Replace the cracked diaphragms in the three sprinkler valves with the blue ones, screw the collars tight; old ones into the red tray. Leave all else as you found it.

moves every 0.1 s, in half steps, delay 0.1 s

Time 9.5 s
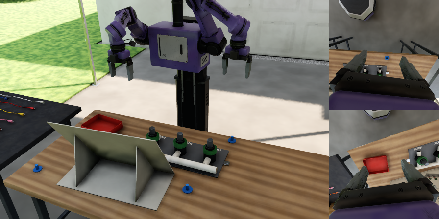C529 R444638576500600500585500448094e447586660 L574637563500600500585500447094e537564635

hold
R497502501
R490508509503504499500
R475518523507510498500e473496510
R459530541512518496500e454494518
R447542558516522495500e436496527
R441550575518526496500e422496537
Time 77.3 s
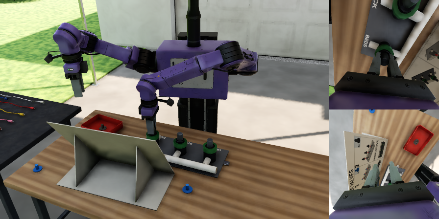C529 R415622503500600500494500600030e407594582 L478679522500600500475500403023e557596518

R565550520 L502490501
R587566525 L502488501
R600578529 L502472501
R607582532 L507454498
R609584532e491520497 L534436494
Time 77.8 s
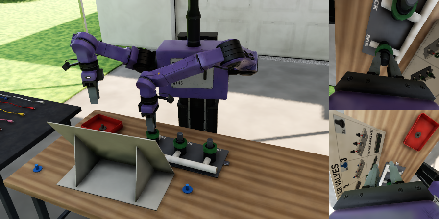C529 R432635508499600500494500600030e404598585 L478675522500600500475500403023e558594519

R611584533e496516488 L566430491e574458493
R611584533e501512479 L602446486e604462484
R611584533e508504471 L624468483e621472484
R609586532e511502461 L635488480e628480488
R607588532 L637496481e631488493
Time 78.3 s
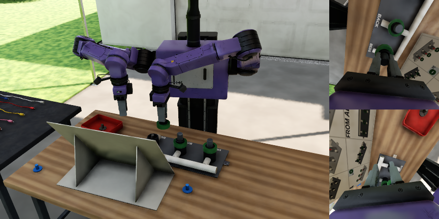C529 R456655515499600500494500600030e405600580 L496664519499600500475499403023e581586516

R602590530 L633500481e628496501
R590588528 L625502485e621504509
R567576520 L601502488e599508512
R544560515 L575502491
R521536507 L542500495
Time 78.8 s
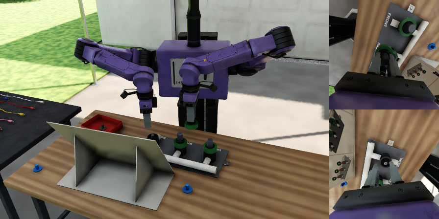C529 R476674521499600500494500600030e410601568 L524664515499600500475500403023e606586518

hold
hold
hold
hold
R501520498
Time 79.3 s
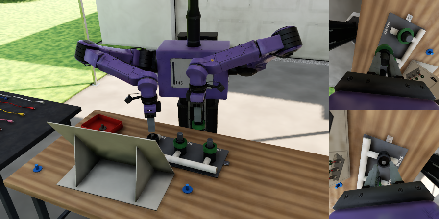C529 R478677522500600500494500600030e410601567 L527664515500600500475500403023e608586518

R501540498
R500550500
R500544500
R500530500
hold
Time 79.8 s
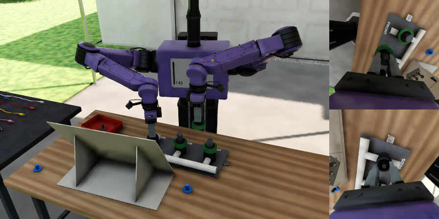C529 R478685522500600500494500600030e411604564 L527664515500600500475500403023e608586518

hold
hold
R500498500500500500469
hold
hold
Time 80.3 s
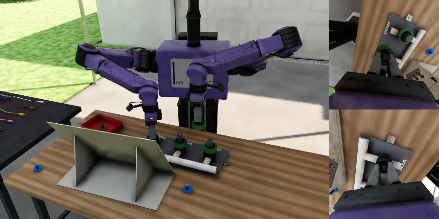C529 R478686522500600500494500600011e411604564 L527664515500600500475500403023e608586518

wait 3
R500478500
R496456501500496500500e492490518
R466440501500474500500
R432442502500448500500
R392458502500420500500
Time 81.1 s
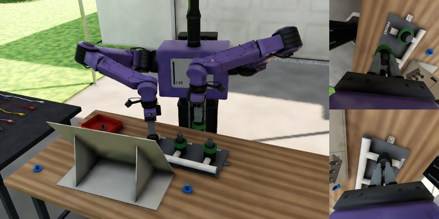C529 R475678521500600500485500599011e407604571 L528664515500600500475500403023e608586518

R368478504500402500500
R353494510500390500500
R352502520501384503500
R358502534501376503500
R366502552501372503500
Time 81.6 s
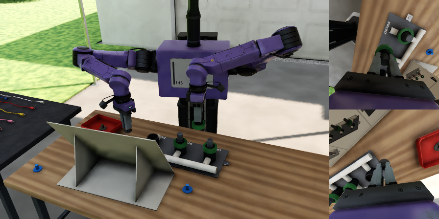C529 R445674524501600499419501558011e397619596 L527664515500600500475500403023e608586518

R385500579499372502500
R404504605499376502500
R428516619499386502500e536592643
R449532616501400503500e551586631
R469546587503430503500
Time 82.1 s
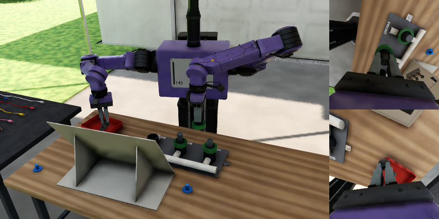C529 R422676544501600498405500467011e402639627 L527664515500600500475500403023e608586518

R483550549504460501500
R494538519504482501500
R498520506
hold
hold
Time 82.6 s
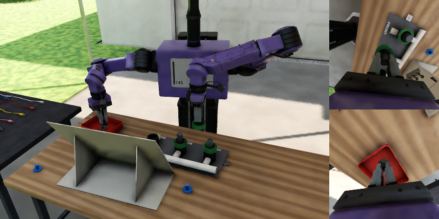C529 R418684553500600500417500444011e406645634 L527664515500600500475500403023e608586518

hold
hold
R500516500
R500532500
R502546501
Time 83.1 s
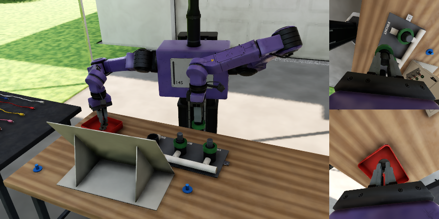C529 R419685553500600500417500444012e407646635 L527664515500600500475500403023e608586518

R502548501
R500542500
R500532500
R500518500
R500506500498500499518
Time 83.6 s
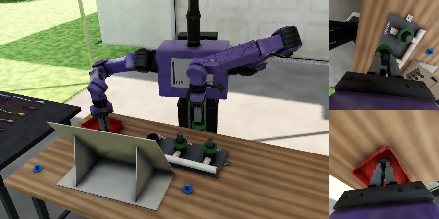C529 R419695553500600500417500444012e408648636 L527664515500600500475500403023e608586518

hold
hold
R502500501
hold
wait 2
R500478500
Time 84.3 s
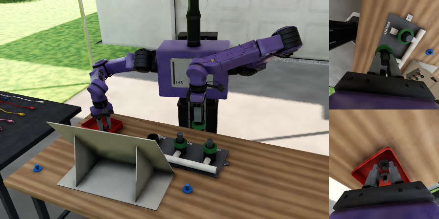C529 R419695553500600500417500444030e408648636 L527664515500600500475500403023e608586518

R504458495500504500500
R527444475500524500500
R557448450502546501500
R582464424502566501500
R596482410500576500503
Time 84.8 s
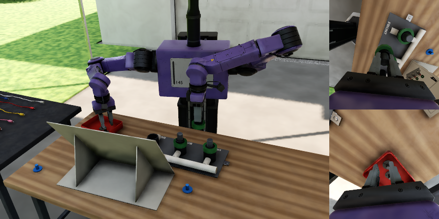C529 R427685546500600500406500466030e401638624 L527664515500600500475500403023e608586518

R603494406500582500500
R606498405498584499500
R606500405498584499500
R606500405498584499500
R606500405498584499500
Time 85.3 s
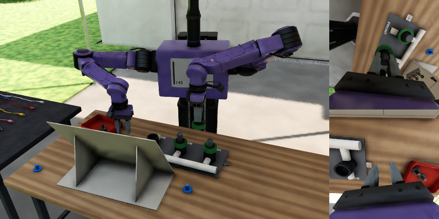C529 R450684524499600501404499530033e398615587 L527664515500600500475500403023e608586518

R606500403496586499500
R605500402496586499500e578448368
R605498402496584499503e589460378
R605498402496584499500e598468390
R605498400496584499500e608472399
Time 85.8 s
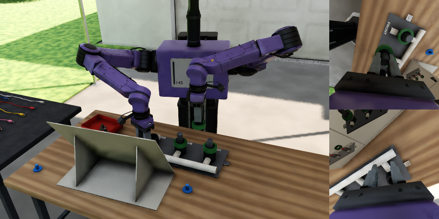C529 R474684502499600501443499582036e417603557 L527664515500600500475500403023e608586518

R605500402496584499500e615480410
R605500402496584499500e620488418
R603498400496586499500e625498428
R602498397498588499500e631510436
R597500393498590499500e637526445
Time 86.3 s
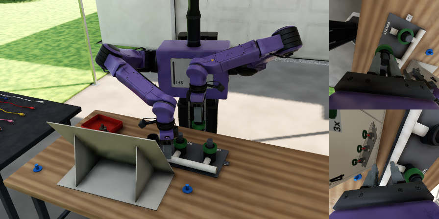C529 R498684480500600501507499600036e445601538 L527664515500600500475500403023e608586518

R589498391496592499503e638540454
R562498390496590501500e626556464
R532500393496586501500
R504510413496566499500
R486524441496544499500
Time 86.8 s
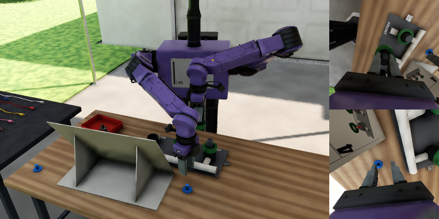C529 R511685457500600501567499574039e474614530 L527664515500600500475500403023e608586518

R481522468496522499500
R486512485497510501500
hold
hold
hold
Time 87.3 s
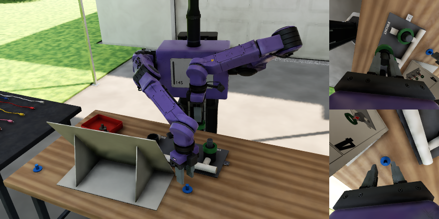C529 R509688453500600500575500567039e477620529 L527664515500600500475500403023e608586518

hold
hold
hold
R498500499
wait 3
R506516500
R513532500
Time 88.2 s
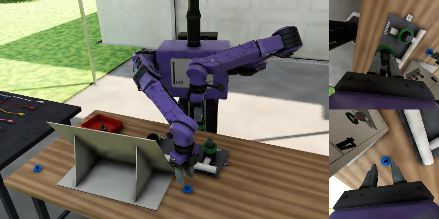C529 R509688453500600500575500567039e477620529 L527664515500600500475500403023e608586518

R513544500
R507540498
R503526499
R500512500
R500502500498500499500
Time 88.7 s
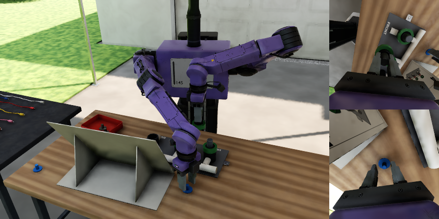C529 R511696453500600500575500567039e480626529 L527664515500600500475500403023e608586518

hold
hold
R500498500500500500461
hold
hold
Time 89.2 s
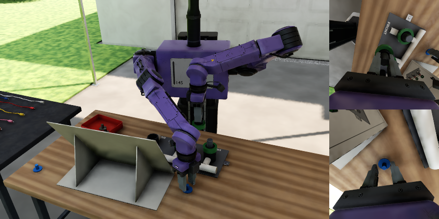C529 R511696453500600500575500567012e479625529 L527664515500600500475500403023e608586518

hold
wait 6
R501476503
R501446503
R503406505500496500500
R504388512501488498500
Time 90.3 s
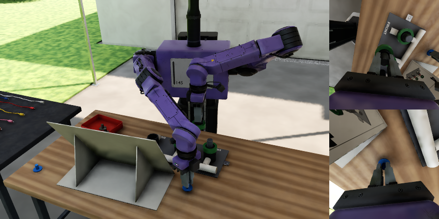C529 R511690453500600500575500567012e478619530 L527664515500600500475500403023e608586518

R511402537501464496500e451418513
R516434566500436494500e425414517
R502466594499410491500e390420526
R476484614497388489500e361438536
R451494627496376488500e341462548
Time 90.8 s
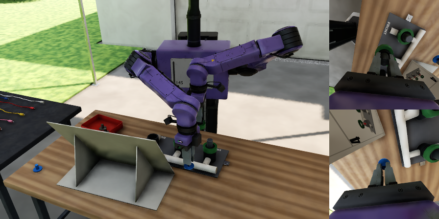C529 R513674465504600499540500592012e459601534 L527664515500600500475500403023e608586518

R435498630492372487500e333490558
R425500629489374488500e338512568
R419500627487376487500e347530577
R416502624485376489500e356544591
R416504624482378490500e369556602
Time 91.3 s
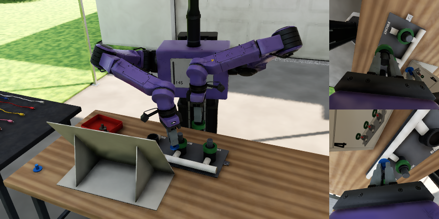C529 R497673494515599498447510584012e423603550 L527664515500600500475500403023e608586518

R418510620480382489500e382564612
R419518616480386491500e399568620
R434528596482406492500
R454536569487432494500
R475534538492462497500
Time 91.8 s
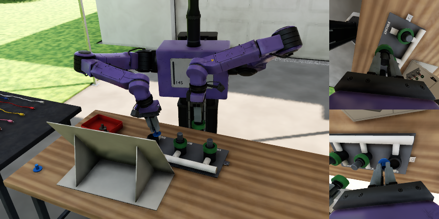C529 R480676519524597499404524513012e402617574 L527664515500600500475500403023e608586518

R489520515498482499500
R498508506
hold
hold
hold
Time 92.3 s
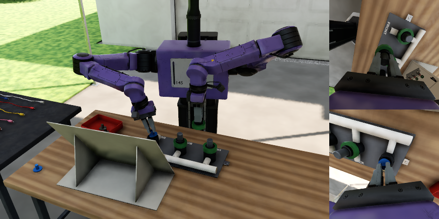C529 R477680522525597500403525501012e401619577 L527664515500600500475500403023e608586518

R500502500
R500506500
R500510500
R498512499
hold
R496504501
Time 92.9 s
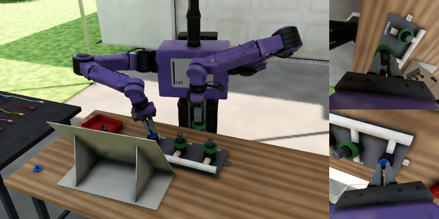C529 R477682522525597500403525501012e401619577 L527664515500600500475500403023e608586518

R496504501
R497508501499500502500
R500510500499500508500
R503510499499500515500
R504510499499500521500
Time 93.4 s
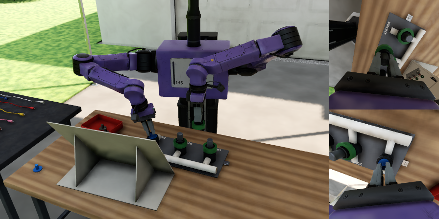C529 R477683522522598500403522501012e402619575 L527664515500600500475500403023e608586518

R504510499501500523500
R504508501500500525500
R504508499501500523500
R504508501499500521500
R503506499499500515500
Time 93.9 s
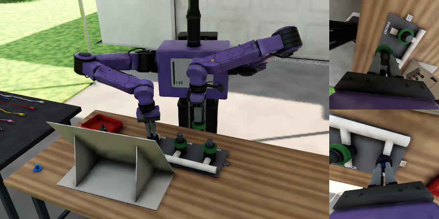C529 R478685522504600500400504501012e407614566 L527664515500600500475500403023e608586518

hold
hold
hold
hold
R499502502500500500516
hold
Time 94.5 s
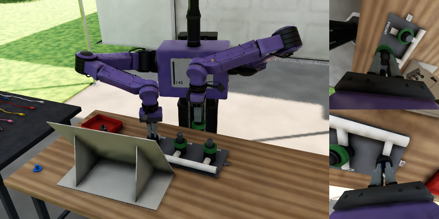C529 R478686522500600500400500501012e408613564 L527664515500600500475500403023e608586518

hold
hold
R500498500
R502482501e499500502
R500460500500500500506
R478436497500510500500 L480498502
